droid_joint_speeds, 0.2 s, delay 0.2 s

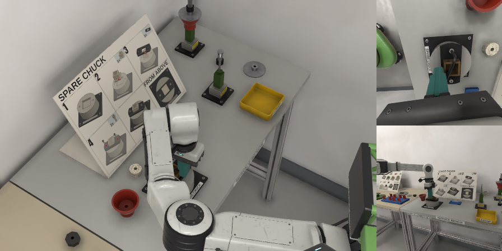R joints -11 95 99 85 -96 -82 32, 765 -289 90, 0 0 -100, 96 -28 0, 0. Torso joints 348. Base. Camera 614 553 1320, 10 -63 -77, -99 -17 0

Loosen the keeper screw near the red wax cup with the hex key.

[0.03, -0.01, -0.01, -0.05, 0.00, -0.02, 0.02, 1.00, 0.000, 0.000, 0.000, 0.00]
